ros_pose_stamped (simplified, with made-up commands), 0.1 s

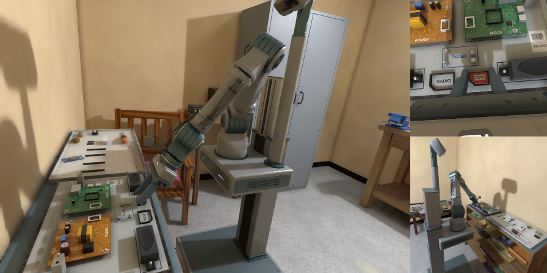R 509 282 41, 62 0 -78, 0 -100 0, 36. Base. Camera 575 871 417, -38 -88 -30, -93 37 9
pose: {position: {x: 0.5093, y: 0.2818, z: 0.0412}, orientation: {x: -0.944, y: -0.001, z: -0.330, w: 0.000}}
gripper: {position: 0.0363}
base: {forward: 0.0000, left: 0.0000, turn_left: 0.000}

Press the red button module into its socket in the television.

pose: {position: {x: 0.5080, y: 0.2815, z: 0.0431}, orientation: {x: -0.945, y: -0.002, z: -0.328, w: -0.002}}
gripper: {position: 0.0426}
base: {forward: -0.0001, left: 0.0000, turn_left: 0.000}
